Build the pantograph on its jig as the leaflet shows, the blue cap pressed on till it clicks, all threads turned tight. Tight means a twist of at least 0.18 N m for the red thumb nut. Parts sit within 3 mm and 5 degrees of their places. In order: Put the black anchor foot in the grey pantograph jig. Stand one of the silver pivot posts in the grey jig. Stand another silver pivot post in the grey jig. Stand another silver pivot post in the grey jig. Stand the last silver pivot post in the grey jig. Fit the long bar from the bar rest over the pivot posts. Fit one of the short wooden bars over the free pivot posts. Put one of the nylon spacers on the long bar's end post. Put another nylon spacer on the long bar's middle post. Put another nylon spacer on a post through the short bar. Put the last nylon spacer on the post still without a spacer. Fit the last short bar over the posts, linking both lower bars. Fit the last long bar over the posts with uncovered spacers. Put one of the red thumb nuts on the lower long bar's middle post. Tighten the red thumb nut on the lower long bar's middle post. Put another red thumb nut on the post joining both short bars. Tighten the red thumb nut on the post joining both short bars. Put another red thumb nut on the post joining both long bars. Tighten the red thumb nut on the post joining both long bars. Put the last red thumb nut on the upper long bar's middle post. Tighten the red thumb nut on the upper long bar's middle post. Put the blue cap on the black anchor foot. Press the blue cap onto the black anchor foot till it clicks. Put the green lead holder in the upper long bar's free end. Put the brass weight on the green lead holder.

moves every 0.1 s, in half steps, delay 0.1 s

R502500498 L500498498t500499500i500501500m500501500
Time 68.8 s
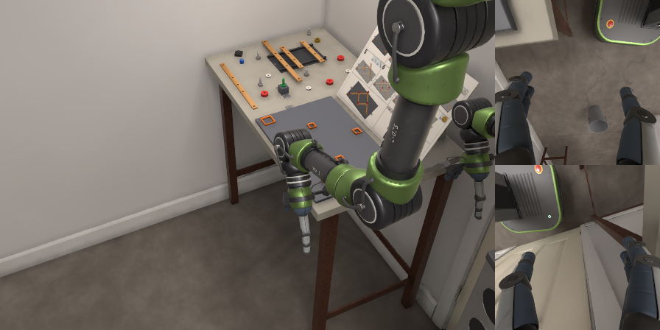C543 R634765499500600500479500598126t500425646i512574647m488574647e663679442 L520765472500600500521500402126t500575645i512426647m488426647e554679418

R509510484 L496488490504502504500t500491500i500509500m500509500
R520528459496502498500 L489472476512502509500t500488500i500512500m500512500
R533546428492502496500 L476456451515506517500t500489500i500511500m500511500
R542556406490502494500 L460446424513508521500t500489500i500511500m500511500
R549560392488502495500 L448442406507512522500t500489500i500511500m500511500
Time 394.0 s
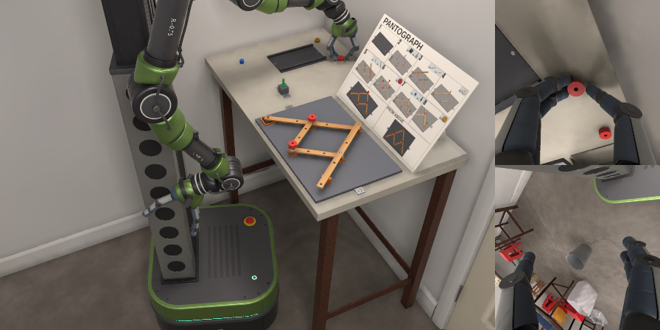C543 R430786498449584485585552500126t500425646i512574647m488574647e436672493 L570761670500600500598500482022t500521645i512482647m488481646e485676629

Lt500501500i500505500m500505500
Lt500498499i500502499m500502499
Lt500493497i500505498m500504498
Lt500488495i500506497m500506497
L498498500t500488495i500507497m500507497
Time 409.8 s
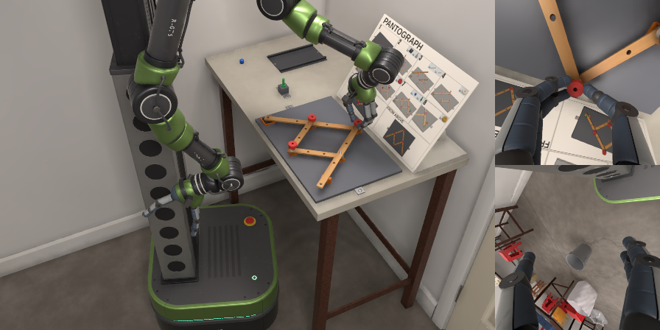C543 R430786497449584485585552500126t500425646i512574647m488574647e436672493 L569752565499600498453501589015t500516644i512483646m488483646e507664589

L502500502502632496500
L502498502502634496500
L502498500500634496500
L502498500500634496500
L502498500500634496500
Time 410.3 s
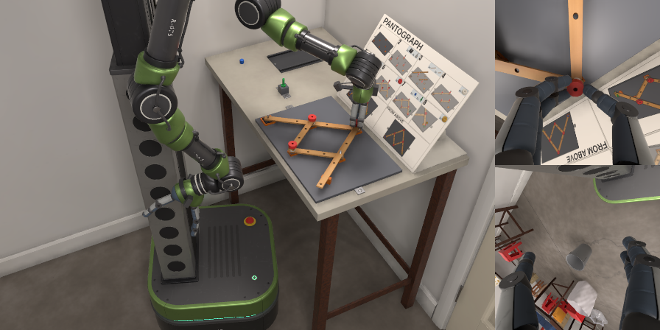C543 R430786497449584485585552500126t500425646i512574647m488574647e436672493 L570752565498600499550502586015t500516644i512483646m488483646e491673596

L502498498500634496500
L502498498498632496500
L500498498498626494500
L500498498496618494500
L500498498498600496500
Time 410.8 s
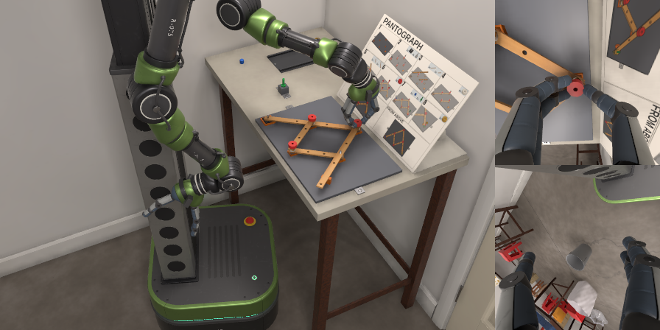C543 R430786497449584485585552500126t500425646i512574647m488574647e436672493 L570752564498600501600502504015t500516644i512483646m488483646e479678605

L502498500498564496500
hold
Lt500495498i500505498m500505498
Lt500496499
hold
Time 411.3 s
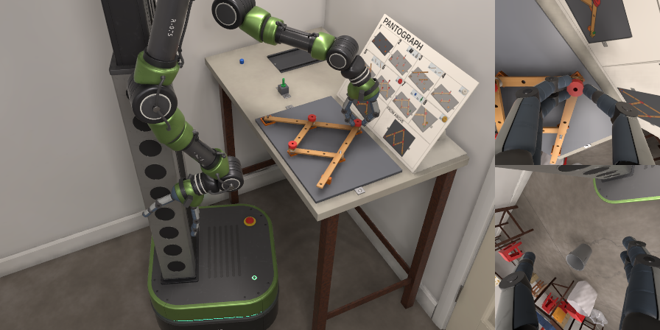C543 R430786497449584485585552500126t500425646i512574647m488574647e436672493 L570752564500600500595501468015t500516644i512483646m488483646e478678607

Lt500497499i500503499m500503499
Lt500499499i500501500m500501500
L500498500500494500500t500500499i500499500m500499500
L498498500500480500500t500502500i500497500m500497500
L498496502500458500500t500503500i500496500m500496500
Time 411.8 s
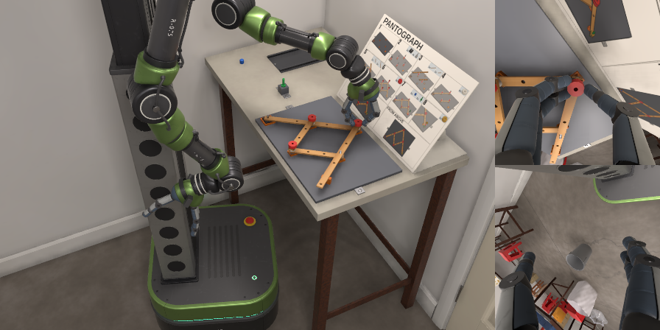C543 R430786497449584485585552500126t500425646i512574647m488574647e436672493 L570752564500600500595500469017t500518645i512483646m488483646e478678607

L496498502500430500500t500503500i500496500m500496500
L498498502500406500500
L498498502500388500500i500499500
L500498502500378498500
L500498502502374498500t500501500
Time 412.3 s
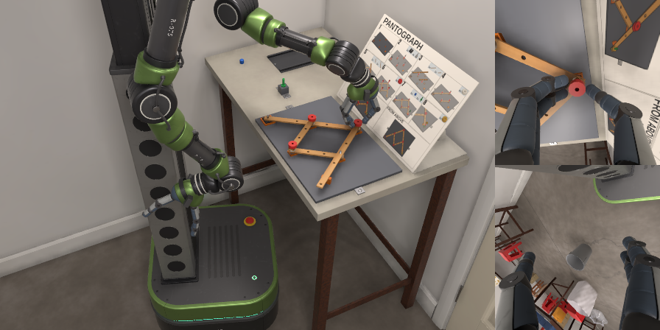C543 R430786497449584485585552500126t500425646i512574647m488574647e436672493 L570752565499600500597501523025t500521645i512478646m488478646e481677604

L500498502502372500500t500502500i500499500m500499500
L498498502502372500500
L498498500500372500500t500502501
L496498500500372500500
L496498500500372502500
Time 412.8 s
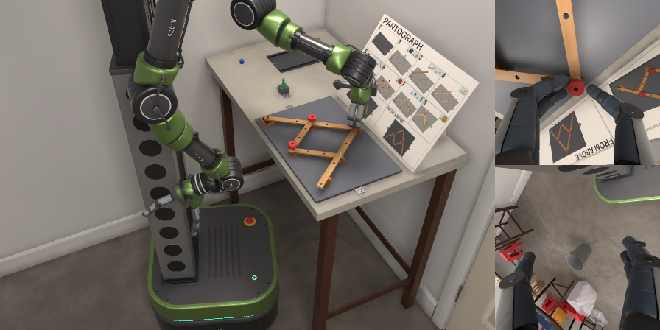C543 R430786497449584485585552500126t500425646i512574647m488574647e436672493 L570752565500600499535500594028t500523645i512478646m488478646e494672594

L496498502500372502500
L496498502500372502500
L496498502500372502500
L498498502500374502500
L498498500500374502500
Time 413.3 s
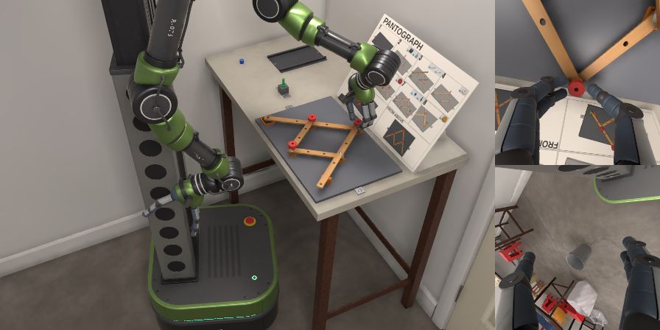C543 R430786497449584485585552500126t500425646i512574647m488574647e436672493 L569752565500600500440501580029t500524646i512477646m488477646e509663589

L498498500500372500500
L496498500500372500500
L496498500500372500500
L498498500498372500500
L498498500498372500500
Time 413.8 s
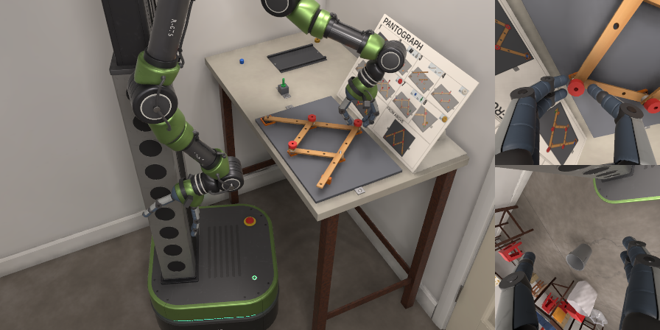C543 R430786497449584485585552500126t500425646i512574647m488574647e435672493 L569752564501600501401501485029t500524646i512477646m488477646e511664597

L498498500498372500500
L498498500498372500500
L498500500498374500500
L498500500498374500500
L500500500498372500500
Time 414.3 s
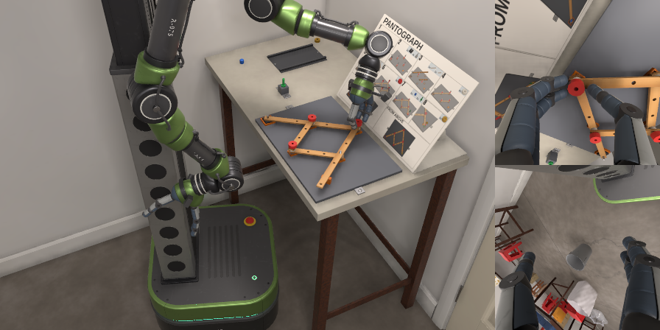C543 R430786497449584485585552500126t500425646i512574647m488574647e436672493 L569752564500600500458500409029t500524646i512477646m488477646e496673605

L500498500500372500500
L500498502500372498500
L498498500500374498500t500496500i500502500m500503500
L498498502500382498500t500495500i500504500m500504500
L500498500500390498500t500495500
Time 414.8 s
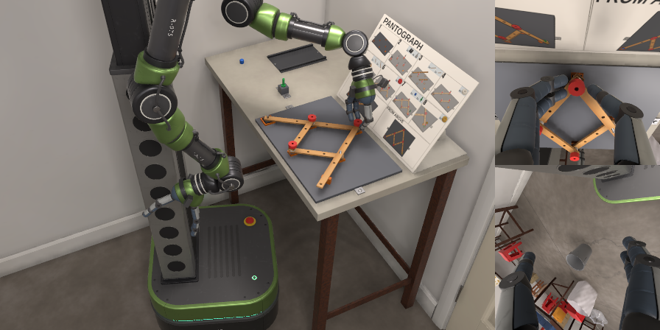C543 R430786497449584485585552500126t500425646i512574647m488574647e436672493 L570752564499600500553501415027t500522646i512478646m488478646e481678608

L502498500500412498500t500495500i500504501m500504501
L500500498498446498500t500495500i500504501m500504501
L500500498498476498500t500500499i500504500m500505500
L498502500t500498499i500501499m500502499
L498504502502514500500t500494498i500504499m500504498
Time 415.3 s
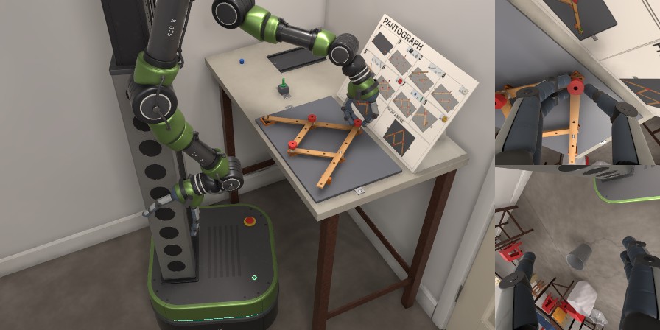C543 R430786497449584485585552500126t500425646i512574647m488574647e436672493 L570752564500600499587500450018t500518646i512483647m488483647e478678608

L496504500502550500500t500489496i500506498m500506497
L498502500500582500500t500491497i500505498m500505498
L498502500500608500500t500491497i500506498m500506498
L498500500498622500500t500491497i500507498m500507498
L496500500498630500500t500490497m500508498
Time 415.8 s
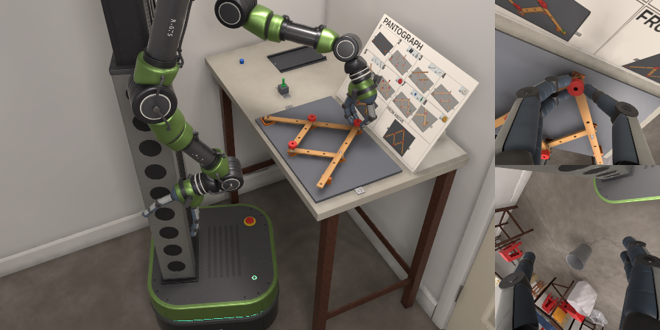C543 R430786497449585485585552500126t500425646i512574647m488574647e436672493 L570752564500600501552501414016t500516645i512483646m488483646e483677607

L498500500498632500500
L498500500498632500500t500490496
L498500500500632502500i500508497
L496500502500632502500
L496500502500632502500
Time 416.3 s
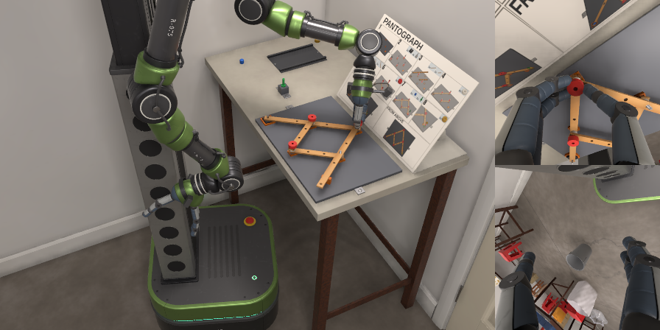C543 R430786497449585485585552500126t500425646i512574647m488574647e436672493 L569752564501600500455501411015t500516645i512483646m488483647e499671603

L496500502500632502500
L496500502502632502500
L496500504502632502500
L498500504502632502500
L498500504502632502500
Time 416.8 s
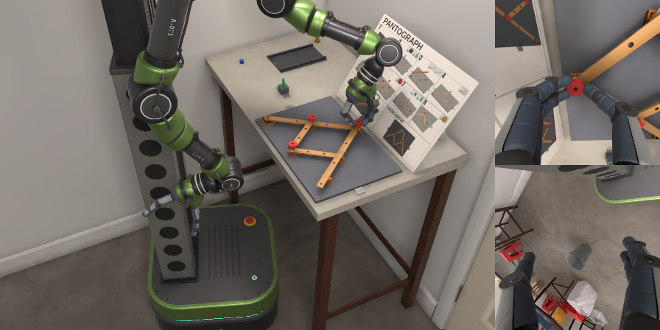C543 R430786497449584485585552500126t500425646i512574647m488574647e436672493 L569752564501600499400501491015t500516645i512483646m488483647e513662594

L498500504502632500500
L498498502502632500500
L498500502502632498500
L498500504502632498500
L500500504502634498500
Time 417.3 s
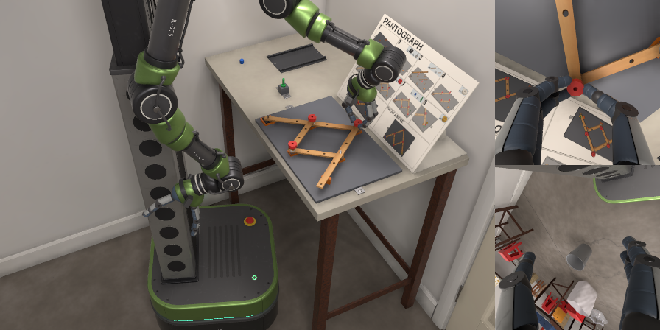C543 R430786497449584485585552500126t500425646i512574647m488574647e436672493 L569752565500600498432501573015t500516645i512483646m488483647e511662589

L500500502504634498500
L500500502504634498500
L500500502502632498500
L500498502500632498500
L500500502500632496500
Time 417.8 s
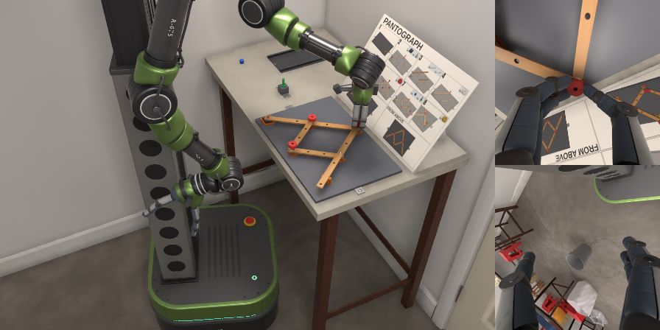C543 R430786497449584485585552500126t500425646i512574647m488574647e436672493 L570752565498600499536501593015t500516645i512483646m488483647e493672595

L500500500500632496500
L500498500500632496500
L498498500500632496500
L498498500498624496500
L498500500498616496500
